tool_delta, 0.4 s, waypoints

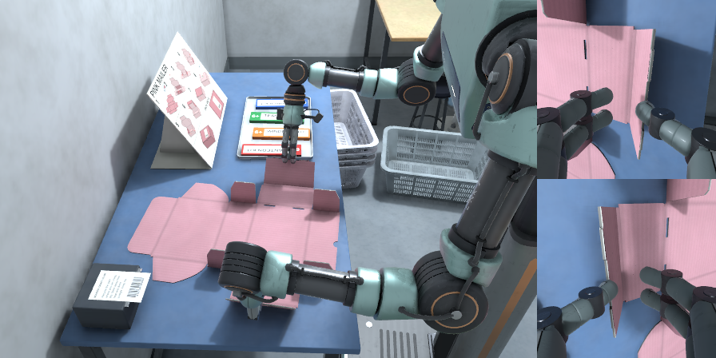R 43 788 1022, -8 90 -43, -16 -44 -89, 20, tips 0 -17 143, 12 20 147, -12 21 147. L -37 788 558, 7 90 43, -15 43 -89, 21, tips 0 17 144, 12 -21 147, -12 -21 147. Base. Camera 877, -2 65 76, 100 2 0

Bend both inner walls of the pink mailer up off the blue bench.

R499499493498501500499t500500501i500500500m500500500 L499501492502501500498t500499500i500500500m500500500 B500500500
